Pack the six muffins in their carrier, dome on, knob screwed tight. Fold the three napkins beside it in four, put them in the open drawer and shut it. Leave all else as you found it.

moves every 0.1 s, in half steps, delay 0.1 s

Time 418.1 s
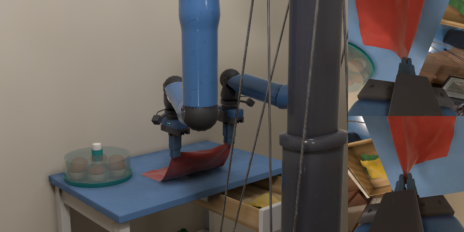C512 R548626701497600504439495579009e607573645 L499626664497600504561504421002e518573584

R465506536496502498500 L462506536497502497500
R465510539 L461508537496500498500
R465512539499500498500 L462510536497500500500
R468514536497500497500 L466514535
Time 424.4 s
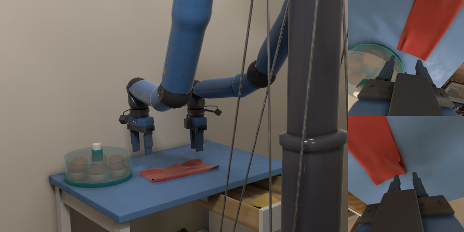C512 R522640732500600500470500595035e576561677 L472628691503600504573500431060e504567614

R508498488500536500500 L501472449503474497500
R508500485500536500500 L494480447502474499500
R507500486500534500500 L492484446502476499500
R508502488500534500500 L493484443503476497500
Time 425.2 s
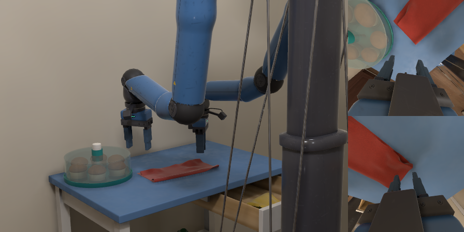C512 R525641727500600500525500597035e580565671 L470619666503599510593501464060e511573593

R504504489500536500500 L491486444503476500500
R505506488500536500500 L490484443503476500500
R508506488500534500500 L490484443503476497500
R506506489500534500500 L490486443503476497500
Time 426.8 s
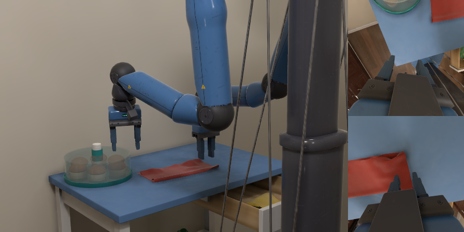C512 R529645720499600500585501553035e585568666 L463610631498598517599499517060e528573576

R500540497
R500528497500498500500
R500508500
R498500501
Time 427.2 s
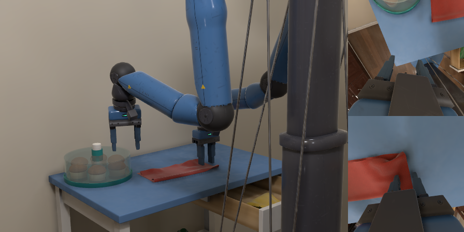C512 R529651720499600499584501554035e584567667 L463610631498598517599499517060e528573576

hold
hold
R500502500
R500506500
R500506500
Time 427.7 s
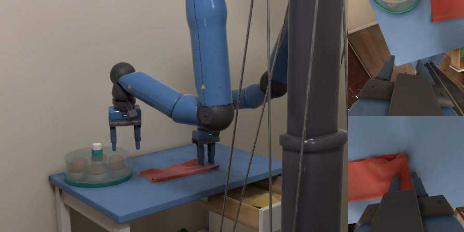C512 R529651720499600500584501554035e583567667 L463610631498598517599499517060e528573576

R500506500
R500506500
hold
hold
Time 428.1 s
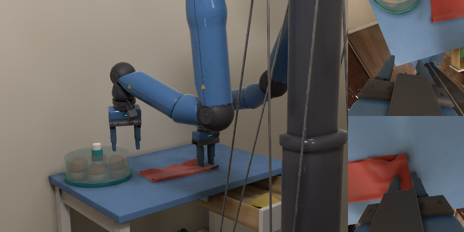C512 R529652720499600500584501554035e583567668 L463610631498598517599500517060e528573576

hold
R502504499500500500497
hold
hold
hold
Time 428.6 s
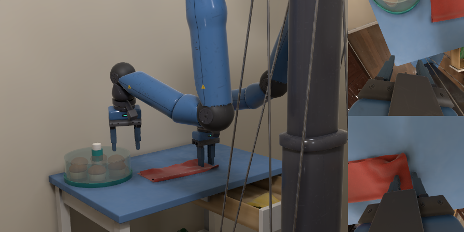C512 R529652720499600500584501554035e583567667 L463610631498598517599499517060e528573576

R502504499499500498497
hold
R503504500502500499497
hold
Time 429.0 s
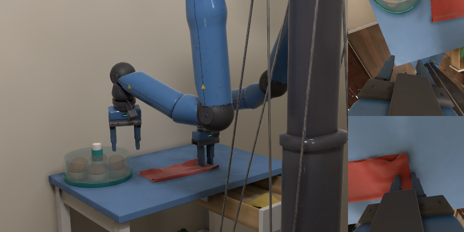C512 R529652720499600499584501554026e583567668 L463610631498598517599499517060e528573576

R503504500500500500497
hold
R502504499499500498497
hold
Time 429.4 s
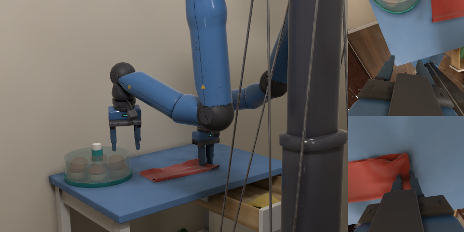C512 R529652720498600499584502554021e583567668 L463610631498598517599499517060e528573576

R503504500502500499497
hold
R502506499500500500497
hold
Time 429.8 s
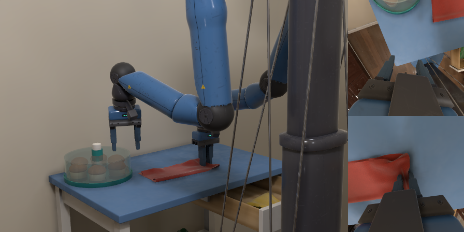C512 R529652720499600500584501554016e583567668 L463610631498598517599499517060e528573576

R503504500499500498497
hold
R502506499500500500497
hold
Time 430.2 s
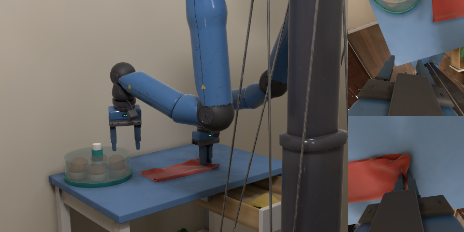C512 R529652720499600499584501554014e583567668 L463610631498598517599499517060e528573576

R502506499500500500497
hold
R502506499499500498497
hold
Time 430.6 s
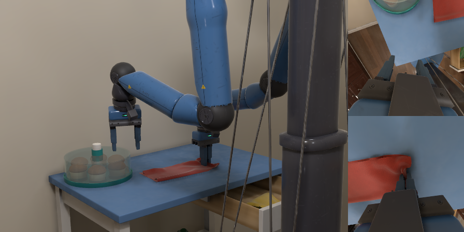C512 R529652720499600500584501553002e583567668 L463610631498598517599500517060e528573576

hold
hold
hold
R502506499500500500536
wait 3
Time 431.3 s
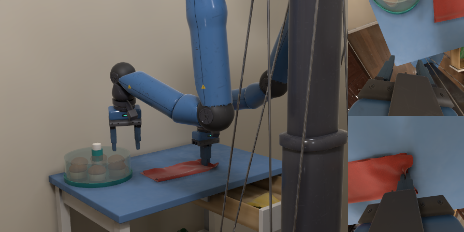C512 R529652720499600500584501553002e583567668 L463610631498598517599499517060e528573576

hold
hold
hold
hold
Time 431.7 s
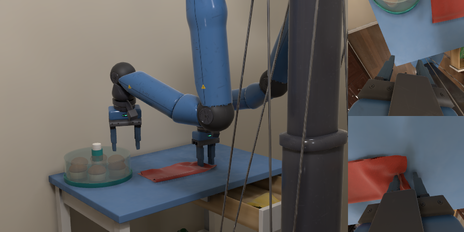C512 R529652720499600500585501553038e583567668 L463610631498598517599499517060e528573576

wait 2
R499486496498498501500
R496470493
R497476497498500501500
hold
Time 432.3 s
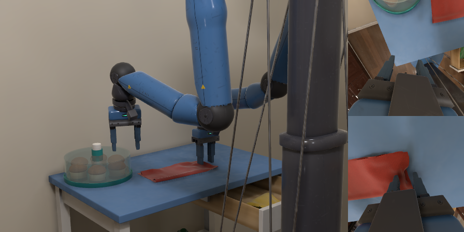C512 R528648719498600499584503554038e584568666 L463610631498598517599499517060e528573576

R500500500
hold
R499502498500500500508
R498510491502498499500
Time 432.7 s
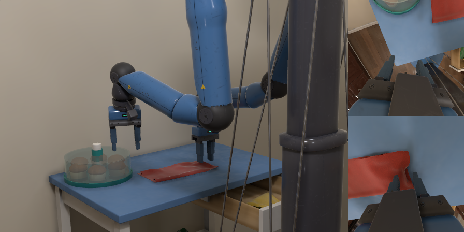C512 R528648719497600498584503554038e584568666 L463610631498598517599499517060e528573576

R497518484
R499514487500498497500
R500504494
hold
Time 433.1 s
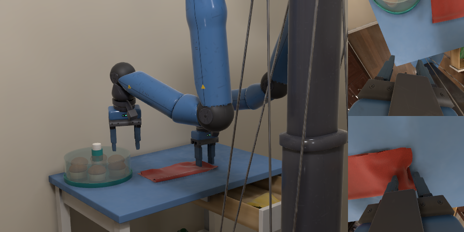C512 R528651717499600499583501555046e584568666 L463610631498598517599499517060e528573576

hold
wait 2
R500502500
R500506500
R500508500
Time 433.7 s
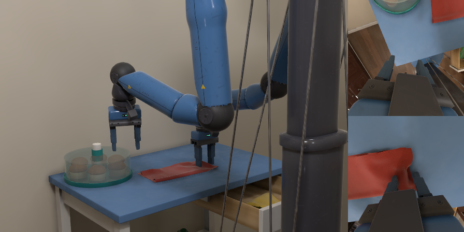C512 R528651717499600499583501555046e584568666 L463610631498598517599499517060e528573576

R500508500
R500506500
R500506500
R500506500500500500500
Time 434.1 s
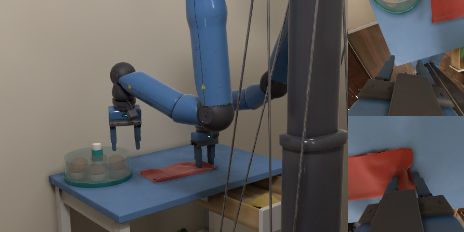C512 R528652717499600499583502555046e583567666 L463610631498598517599500517060e528573576

hold
hold
R500506500500500500497
hold
hold
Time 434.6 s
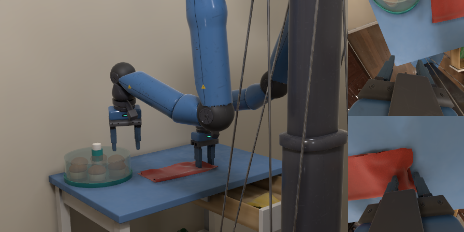C512 R527652717498600499583503555046e584568666 L463610631498598517599499517060e528573576

hold
hold
R503506500500500497497
hold
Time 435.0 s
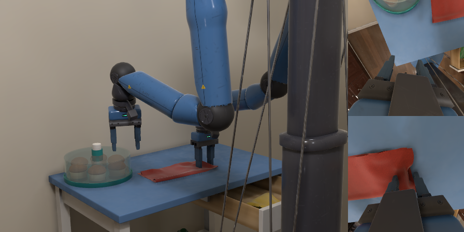C512 R527652717498600499583503555040e584568666 L463610631498598517599499517060e528573576

R503506500502500499497
hold
R503506500500500497497
hold
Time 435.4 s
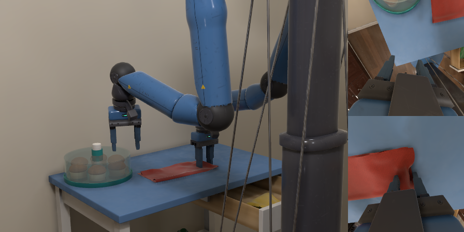C512 R527652717498600499583502555035e583567666 L463610631498598517599499517060e528573576

R503506500499500498497
hold
R503506500502500499497
hold
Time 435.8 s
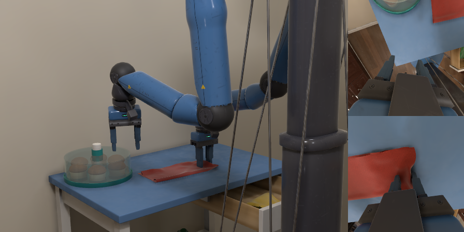C512 R527652717498600499583502555029e583567666 L463610631498598517599499517060e528573576

R504506499500500497497
hold
R503506500500500500497
hold
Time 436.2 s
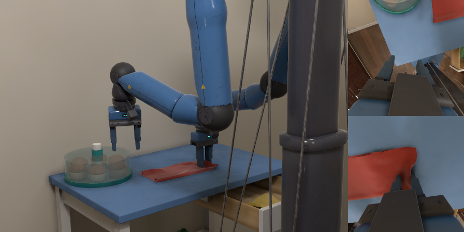C512 R527652717498600499583502555024e584568666 L463610631498598517599499517060e528573576

R504506499500500497497
R504506499500500497500
R503506500499500498497
hold
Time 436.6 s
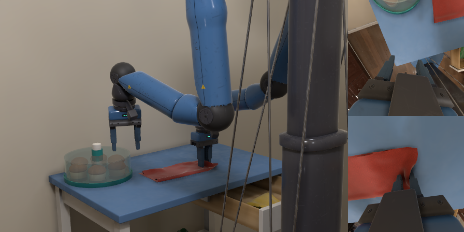C512 R527652717498600499583502555019e583567666 L463610631498598517599499517060e528573576

R504506499502500499497
hold
R503506500499500498497
R503506500499500498500
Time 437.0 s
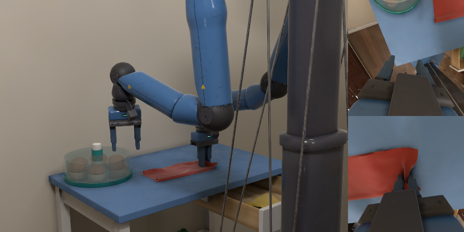C512 R527652717498600499583502555013e583567666 L463610631498598517599499517060e528573576

R503506500500500497497
hold
R503508497500500500497
hold
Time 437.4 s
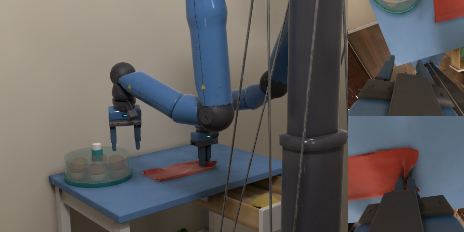C512 R527652717498600499583502555008e583567666 L463610631498598517599499517060e528573576

R502508499499500498497
hold
hold
hold
R510500502
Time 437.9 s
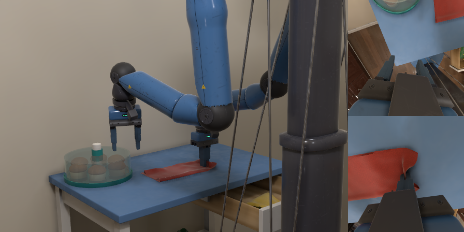C512 R527652717499600499583502555003e583567666 L463610631498598517599500517060e528573576

R517494507502502499500
R522484513
R526474515500502497500
R523466512
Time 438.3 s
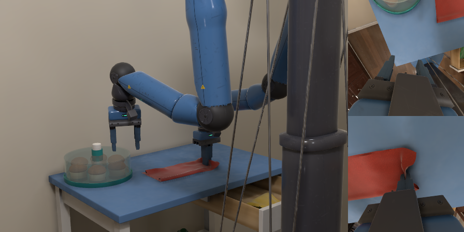C512 R531650719499600500584501554003e586568665 L463610631498598517599499517060e528573576

R517464507
R510466505
R507468505
R505474503
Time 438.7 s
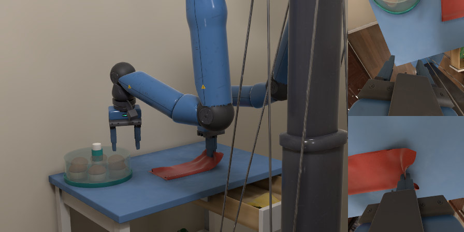C512 R534642721500600500584500554003e589569664 L463610631498598517599499517060e528573576

R504482502
hold
hold
R500500500
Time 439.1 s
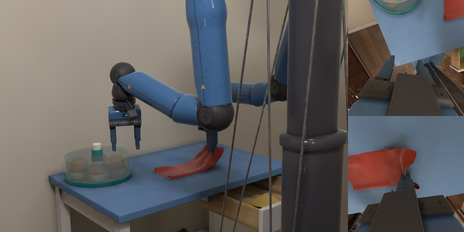C512 R535639721500600500584500554003e589569664 L463610631498598517599499517060e528573576

hold
R499498498
R490490495502500499500
R482482489503500497500
R474474485503500495500
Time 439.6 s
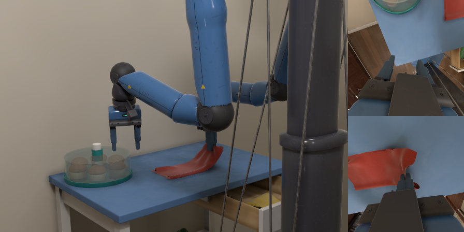C512 R533637720501600501584499554003e588569663 L463610631498598517599499517060e528573576

R469468482503500495500
R463470479503500495500
R462476475
R458480473503500497500
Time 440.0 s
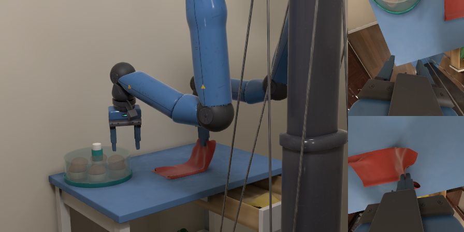C512 R525630715505600503584494554003e584568663 L463610631498598517599499517060e528573576

R458484473503500497500
R458492473
R457500471500500497500
R457504471502500496500
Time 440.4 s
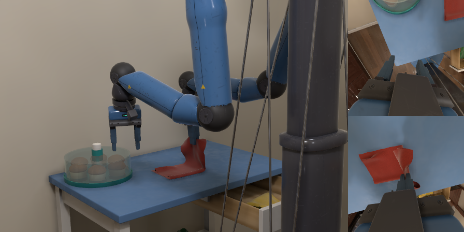C512 R516629709507600505584492554003e578567663 L463610631498598517599500517060e528573576

R458510473
R459518475502500499500
R463526476503500497500
R467532478504500499500
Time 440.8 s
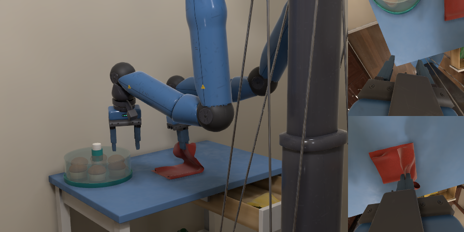C512 R507633703510599506584488554003e571564663 L463610631498598517599499517060e528573576

R471538482506500500500
R476536484
R478532487503500500500
R484526490
